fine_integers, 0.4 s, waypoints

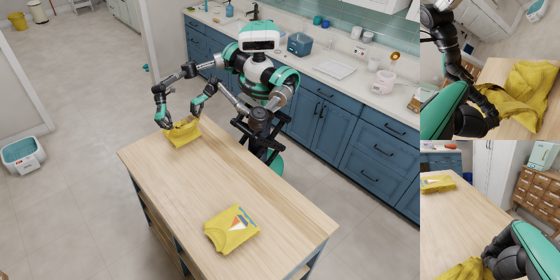R 631 -69 164, -25 40 -88, 85 52 0, 0, tips 14 41 123, 21 47 125, 3 48 126, -13 47 121, -28 49 109. L 455 -62 165, 21 18 -96, -87 49 -10, 0, tips 17 -39 125, 22 -52 126, 9 -52 125, -12 -47 122, -28 -49 109. Base. Camera 1151 1036 1200, -42 -59 -69, -79 61 -5
63115,-6917,16386,-13182,-23524,-3212,0,1351,4122,12275,2137,4688,12452,315,4819,12603,-1254,4726,12117,-2763,4865,10877,45519,-6246,16512,-14583,24691,676,0,1652,-3894,12517,2175,-5229,12626,865,-5237,12534,-1233,-4731,12178,-2757,-4914,10875,0,0,0

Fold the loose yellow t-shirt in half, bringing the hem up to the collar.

63280,-3759,16586,-13190,-23515,-3256,23,2182,8313,9491,1708,2186,10984,588,3274,11702,-1250,4756,12155,-2753,4959,10874,45561,-3246,16712,-14545,24807,611,49,2266,-8784,9283,1779,-2176,10909,460,-3805,11779,-1232,-4805,12176,-2745,-4902,10870,-43,-1,0
